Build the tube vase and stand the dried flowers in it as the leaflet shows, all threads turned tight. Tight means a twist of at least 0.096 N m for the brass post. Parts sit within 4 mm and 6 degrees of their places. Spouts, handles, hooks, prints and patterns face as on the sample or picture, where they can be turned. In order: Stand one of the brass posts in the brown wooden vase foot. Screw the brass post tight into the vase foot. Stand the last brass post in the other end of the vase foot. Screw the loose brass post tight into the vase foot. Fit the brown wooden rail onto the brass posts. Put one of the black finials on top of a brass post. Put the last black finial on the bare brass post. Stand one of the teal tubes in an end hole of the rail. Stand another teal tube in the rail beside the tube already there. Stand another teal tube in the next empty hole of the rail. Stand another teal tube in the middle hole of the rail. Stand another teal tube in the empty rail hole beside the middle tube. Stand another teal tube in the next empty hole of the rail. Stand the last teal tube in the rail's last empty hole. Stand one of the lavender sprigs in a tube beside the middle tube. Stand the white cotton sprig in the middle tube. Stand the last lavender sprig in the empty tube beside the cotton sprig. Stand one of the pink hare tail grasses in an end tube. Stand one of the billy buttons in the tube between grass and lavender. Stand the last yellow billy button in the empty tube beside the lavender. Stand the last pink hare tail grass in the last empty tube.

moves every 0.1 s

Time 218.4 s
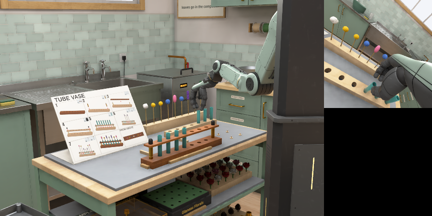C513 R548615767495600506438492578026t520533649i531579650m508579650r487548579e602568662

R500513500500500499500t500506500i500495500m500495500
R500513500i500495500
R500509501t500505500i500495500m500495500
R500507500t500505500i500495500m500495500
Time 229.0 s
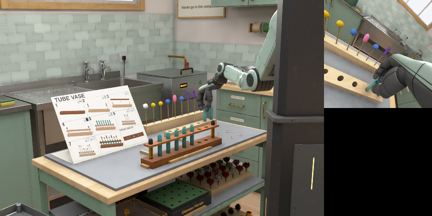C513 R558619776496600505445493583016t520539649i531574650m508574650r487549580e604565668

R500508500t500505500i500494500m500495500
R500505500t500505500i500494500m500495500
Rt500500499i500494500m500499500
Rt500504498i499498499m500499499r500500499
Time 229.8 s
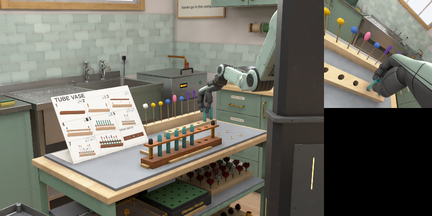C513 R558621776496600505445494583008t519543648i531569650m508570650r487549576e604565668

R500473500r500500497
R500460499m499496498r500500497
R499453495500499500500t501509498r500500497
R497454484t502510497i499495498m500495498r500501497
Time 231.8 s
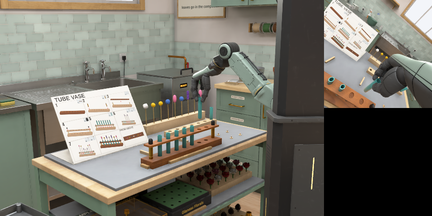C513 R542589689495600506432492573007t519543648i531569650m508570650r486551567e617582616

R495509465
R497515479499499500500
R498518491
R499512498
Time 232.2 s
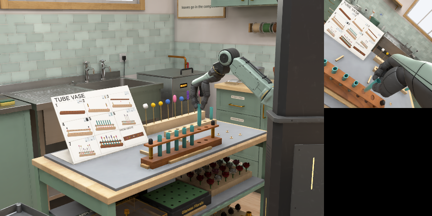C513 R540595681495600505431493572007t520543648i531569650m508570650r486551567e623581610

R500504500
hold
hold
R500501499
R500503498501500500500
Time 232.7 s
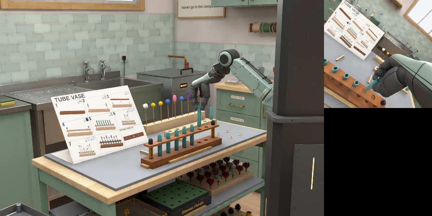C513 R540596680495600505431493572007t519543648i531569650m508570650r486551567e624581609

R500505498
R500506499
R500507500
R500508500
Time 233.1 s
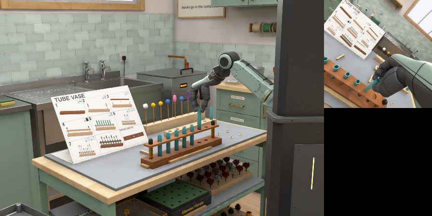C513 R540598680495600506431493572007t519543648i531569650m508570650r486551567e626581608

R500507500
R500506500
R500504500i498494498
hold
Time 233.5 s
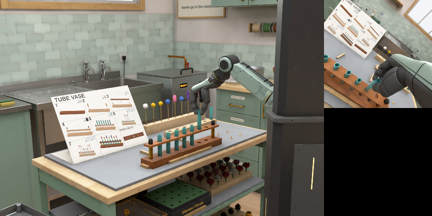C513 R540601680495600506431493572007t519543648i531569650m508570650r486551567e627581607

hold
R500508500500500499500
R500517501
R500525501
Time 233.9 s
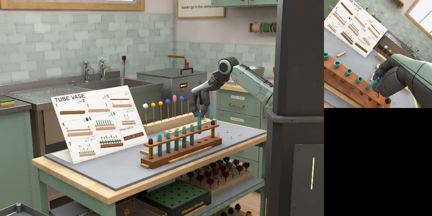C513 R540605680496600505431493572007t519543648i531569650m508570650r486551567e627581606

R500529500
R501525500
R501517500
R500510500
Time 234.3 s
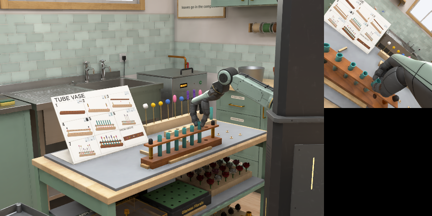C513 R540615680496600505431493572007t519543648i531569650m508570650r486551567e630580604

R500506499
hold
hold
hold
Rt501505499i499497499m500498499
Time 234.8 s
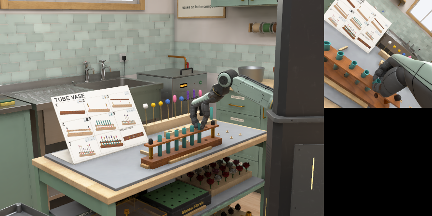C513 R540617680496600506431493572007t519543648i531569650m508570650r486551567e630580604

Rt500501500i500499500m500499500
Rt500499500i500501500m500501500
Ri500501500
Rt500499500i500501500m500501500
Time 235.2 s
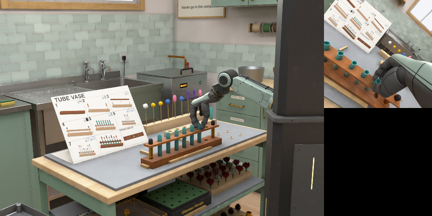C513 R540617680496600506431493572010t519541649i531570650m508571650r486551567e630580604

Ri500501500m500502500
Rt500495500i500506500m500506500r500500501
Rt500493500i500510500m500509500r500498506
Ri500508500m500506500r501497508
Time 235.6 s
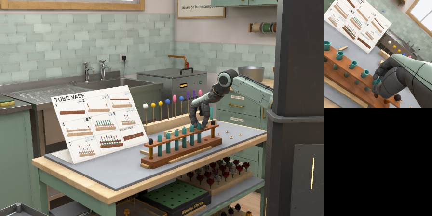C513 R540617680496600506431493572020t519537649i531575650m508577650r486551569e630580604

Ri500503500r501497508
Rr501499506
Rr500500504
R500492500r500501503
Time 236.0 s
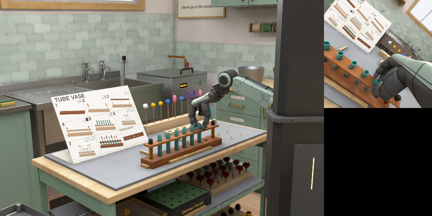C513 R540617680496600506431493572026t519534649i531579650m508579650r487548578e630580604

R500478500
R501469504r500500501
R503466512
R506473524500501500500
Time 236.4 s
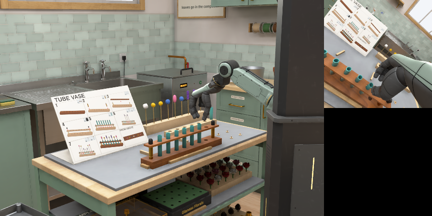C513 R541605682496600506431493572026t519534649i531579650m508579650r487548580e627581606

R509487539500502500500
R511497549499502500500
R512500554500502500500
R512501554501503499500
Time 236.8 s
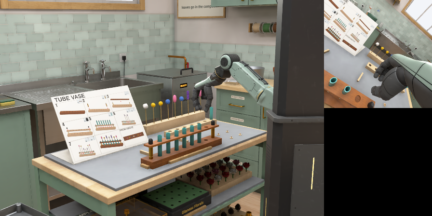C513 R546601703495600505433493574026t519534649i531579650m508579650r487548580e617582616

R512501553500503499500
R513500553500503500500
R513500554501503500500
R512501554501503500500
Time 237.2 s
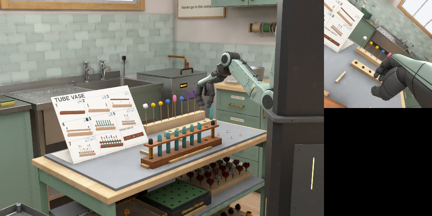C513 R552602726496600505436494577026t519534649i531579650m508579650r487548580e611580632

R512501553501503500500
R512501553501503500500
R512501553501503500500
R512501554501503500500
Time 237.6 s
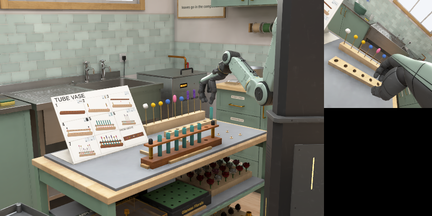C513 R557602747496600505439494579026t519534649i531579650m508579650r487548580e608575649

R512501554501503500500
R512501553501503500500
R512502553
R511509547502502500500
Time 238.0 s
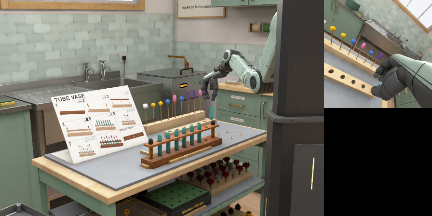C513 R564603774496600504442494581026t519534649i531579650m508579650r487548580e607565668

R508520537502502500500
R504527523501502500500
R501527510
R500520502
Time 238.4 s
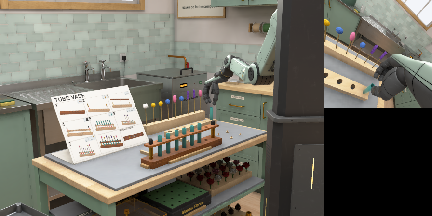C513 R567613786496600505444494583026t519534649i531579650m508579650r487548580e607559676

R499509499
R499502499
hold
hold
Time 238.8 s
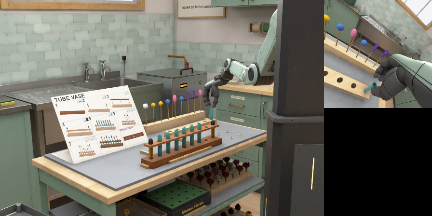C513 R567615786496600506444493583026t519534649i531579650m508579650r487548580e607560676

R500506500t500504500i500496500m500497500
R501511500t500506500i500494500m500495500
R501512500i500494500m500495500
R501510500t500505500i500494500m500495500
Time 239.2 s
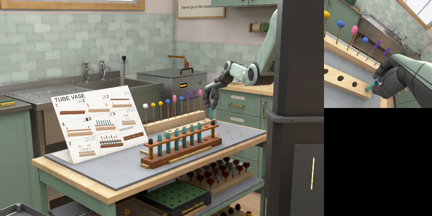C513 R568619786496600506444493583018t519538649i531574650m508576650r487548580e607560676

R500508500t500505500i500494500m500495500
R500505500t500505500i500494500m500495500
R500502500t500500499i500493500m500499500
Rt501504499i499498499m500499499
